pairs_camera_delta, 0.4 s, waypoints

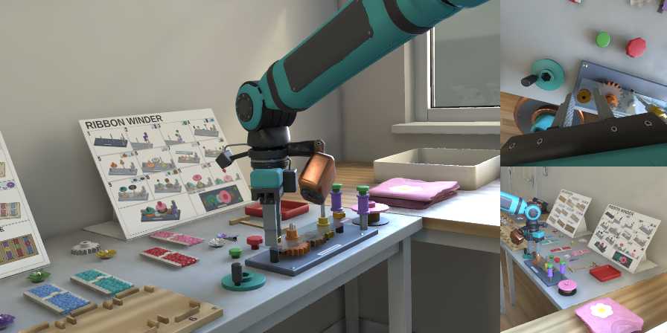R 40 119 898, 6 99 15, 20 -16 97, 35. Camera 311, -6 -99 -15

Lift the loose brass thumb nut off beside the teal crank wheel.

position x=+0 y=-1 z=+0 rotation rx=+1.3 ry=+22.4 rz=+3.2
